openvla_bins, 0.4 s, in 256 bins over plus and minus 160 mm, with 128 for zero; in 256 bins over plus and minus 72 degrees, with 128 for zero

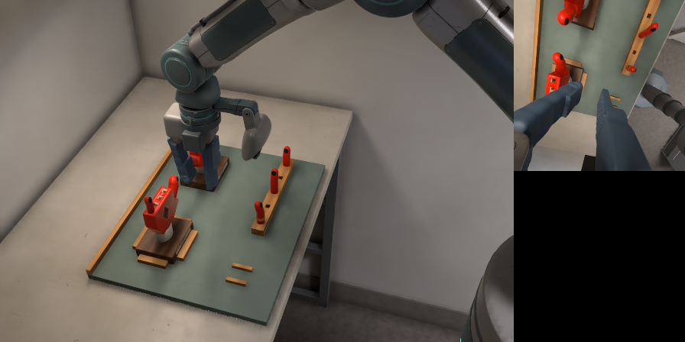R -88 15 1079, 5 75 66, 95 17 -27, 29. Camera 902, -3 -75 -66

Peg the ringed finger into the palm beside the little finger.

195 138 164 129 127 130 81
